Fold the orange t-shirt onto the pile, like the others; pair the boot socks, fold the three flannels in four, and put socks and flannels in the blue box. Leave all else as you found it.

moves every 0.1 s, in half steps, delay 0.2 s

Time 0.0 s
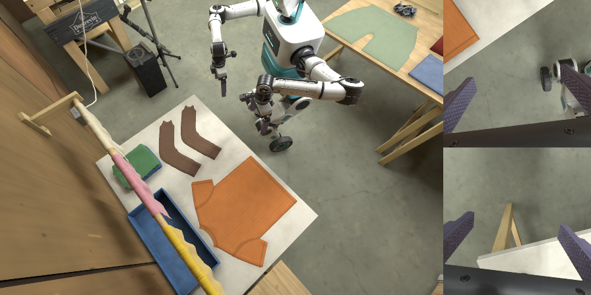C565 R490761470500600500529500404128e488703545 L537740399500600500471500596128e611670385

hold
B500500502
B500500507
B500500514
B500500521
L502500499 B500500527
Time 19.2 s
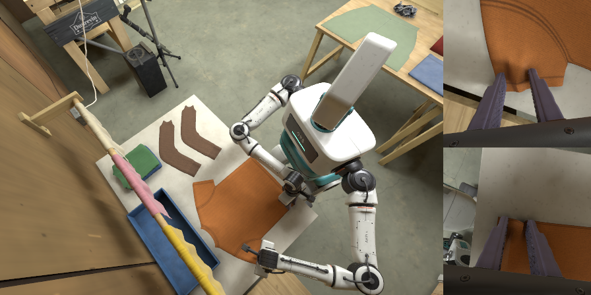C565 R576786304516597481424500435028e514722371 L535787246500600500530500595034e608712233

R493508498500500500494
R492508496 L500504497500500500490
R493508498500500500494 L500504497500500500490
R493506498 L500504497500500500496
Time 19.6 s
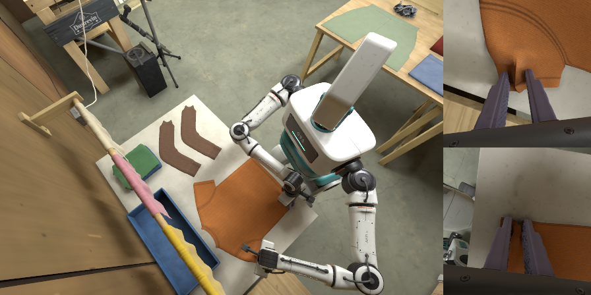C565 R576786304516597481424500435017e514721371 L535787246500600500530500595016e608712233

R493506498501500502496 L500504497500500500492
R492508496
R495508496
R495506496
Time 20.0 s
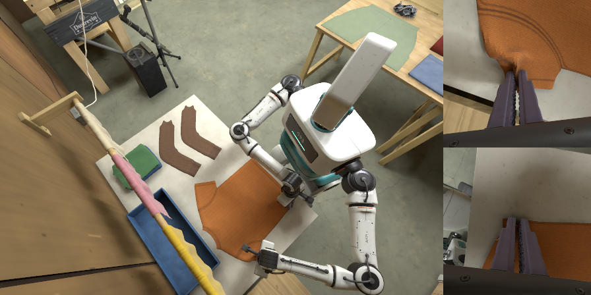C565 R575786303516597481424500435006e514721371 L535787246500600500531500595006e608712233

R493506498
R493508498
R496508498
hold
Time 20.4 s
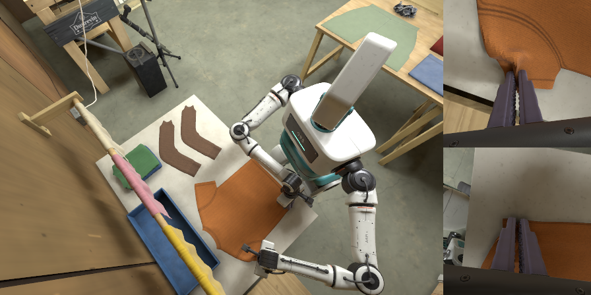C565 R574786302516597482424500434006e514721371 L535787246500600500531500595006e608712233

R497506500 L500506497
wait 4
R496504501 L498500501
R494500502499500498500 L495494504497502500500
R492494506496500498495 L490480510496504498500
R493488508495500496500 L486468515495506496500
R494482509494500495500 L484464519495508496500
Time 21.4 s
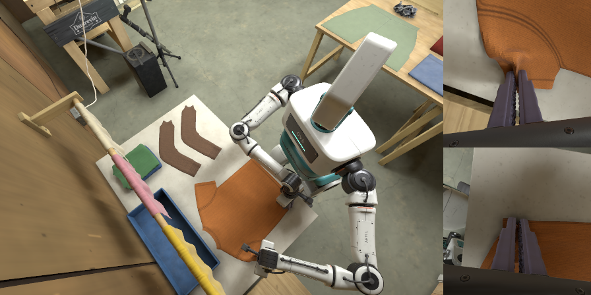C565 R574786302516597481424500435006e513721372 L534786247500600500531500595006e608712233

R493482510494500495500 L484466519495508496500
R492484509494500495500 L483466520495510496500
R492482509495500494500 L481464522495510496500
R491482512495500494500 L481464522495510496500
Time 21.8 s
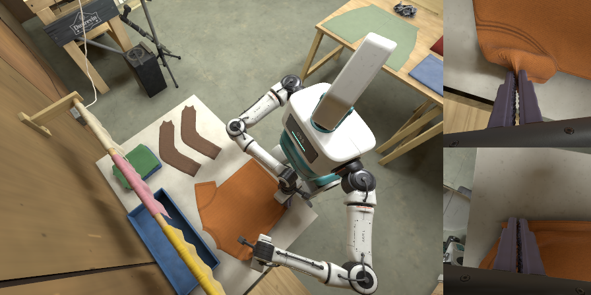C565 R572783304519595477424499435003e510721377 L531779251503600496536503593006e602710234

R491484512494500495500 L480464523495510496500
R491484512492500493500 L478464527494510495500
R490482513492500493500 L478466527492510496500
R488484514492500493500 L478468527492512496500
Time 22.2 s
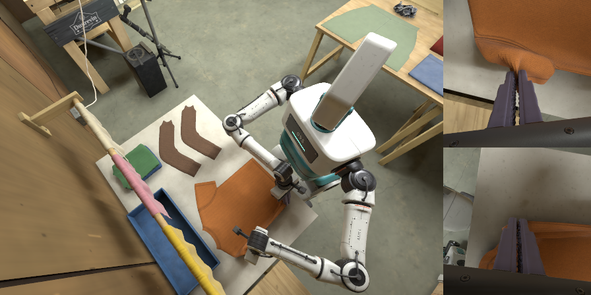C565 R570779307523593472424500435003e506722383 L527771255505600492544505590006e594708236

R490486513492500493500 L478470527494512495500
R490488513492500493500 L476474528494512495500
R490490513492500493500 L476478528492512496500e460478523
R490490513492500493500 L476482528492512496500e461472524
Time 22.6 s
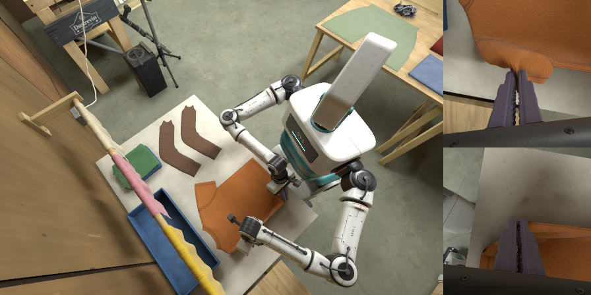C565 R568776309528590467424500435003e502723390 L523765261507599486550508586006e585704240

R490492513492500493500 L476484528494512495500e462470526
R490494513491500492500 L478490527494512495500e463476527
R490496513491500492500 L478494527493512498500e464476529
R490500513492500493500 L476500528493512498500e465476531
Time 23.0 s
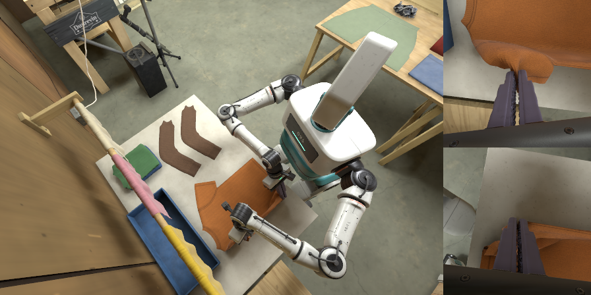C565 R565773312533586461424500435003e500725399 L517760268510597480559511580006e576699245

R490502513492500493500 L476504528495512496500e464484532
R490502513492500493500 L478508527494512495500e465496531
R490504513492500493500 L478512527492512496500e467498532
R490508513492500493500 L478518527492512496500
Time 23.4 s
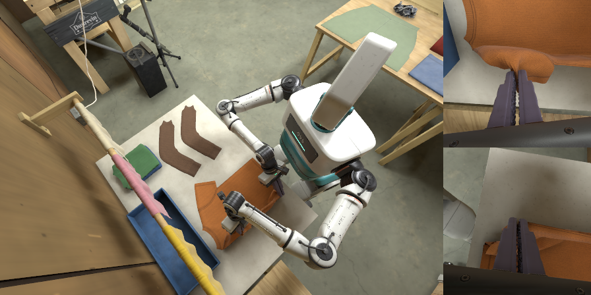C565 R563773315537582457424500435003e499728408 L512759273510596474566513574006e568694252

R490508513491500492500 L478520527492512496500
R490510513492500493500 L478524527495512496500
R490512513492500493500 L476528528495512496500
R490514513492500493500 L476530528492512496500
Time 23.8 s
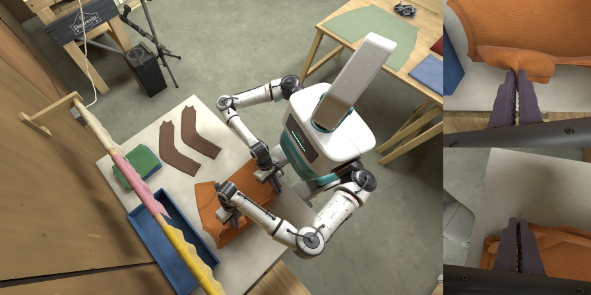C565 R561774318542576451424500435003e499732417 L507763279512594467574514566006e561695259

R488514514492500493500 L478532527492512496500
R490514513492500493500 L478532524493512498500
R493514510492500493500 L480532523496510498500
R492516509494500495500 L481532522495510496500
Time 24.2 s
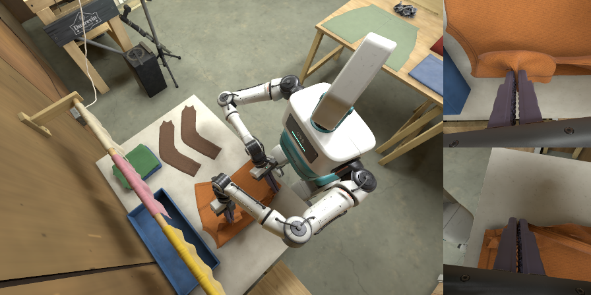C565 R559776320545572447424500435003e500736427 L502768285512592462579515560005e554698268

R490516510495500496500 L483532520495510496500
R493514510495500494500 L483532520496510498500
R493514510495500494500 L484532519494508499500
R495512506495500496500 L486530518496508498500
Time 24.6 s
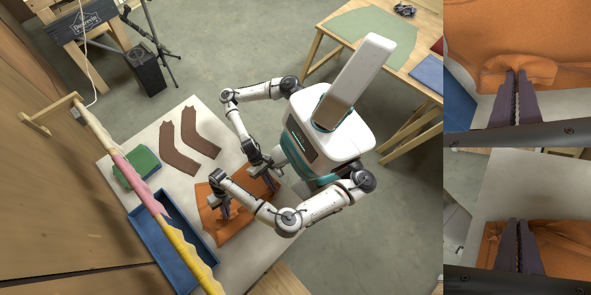C565 R556780323548566443424500435003e503739433 L497776290511589457584514552006e549703275

R495512506496500498500 L488524514496506498500
R496508505 L493516508497504500500
R497506502499500498500 L496512505
L496506501500502500500
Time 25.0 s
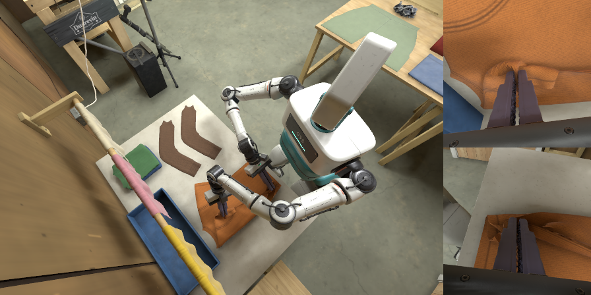C565 R555782325551563441424500435003e505741438 L494782294510588454587515547006e546707282

hold
hold
L500502500
L500500500
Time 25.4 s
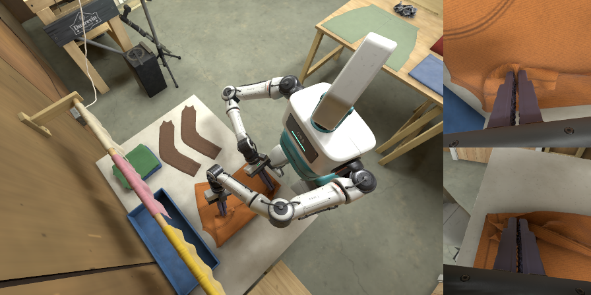C565 R555783325551561440424500435003e505741439 L494784295510587452588515545006e546708283

R501500502500500500500 L500494497
R503496500498500497500 L504488495500498500500
R506490495495500494500 L507474490500496500500
R508484491492500493500 L512462486499496498500e506472485
R510480490491500492500 L514458482499496498500
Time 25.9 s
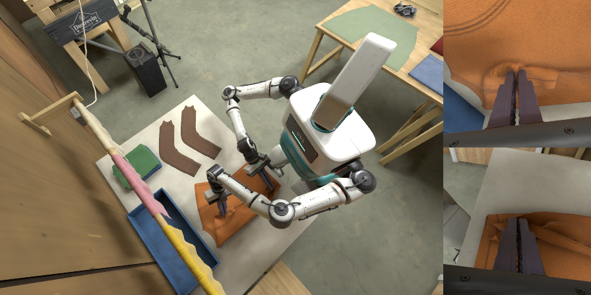C565 R555782325552560439424500435003e506742440 L494782294510587452588514546006e546707283

R511482492490500493500 L514458482499494498500
R510484490488500491500 L516462481500494497500
R512484489490500490500 L517464480500496497500e508472484
R512486489491500492500 L519468478499496498500e509458488
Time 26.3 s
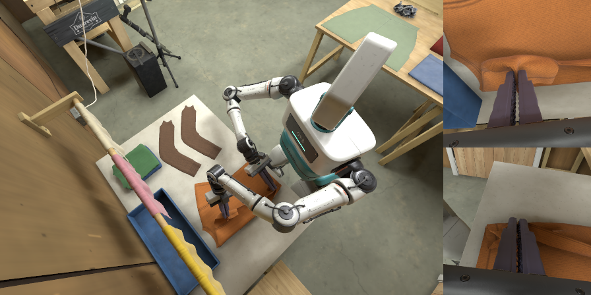C565 R557779323555554436424500435003e507743441 L497774291513587452586514549006e548702279

R512486489491500492500 L519470478499494498500e508458491
R510490487490500490500 L520472477496492495500e506464498
R510492487488500491500 L520476477494492492500e503464508
R510492487490500493500 L521478474492492489500e500472513
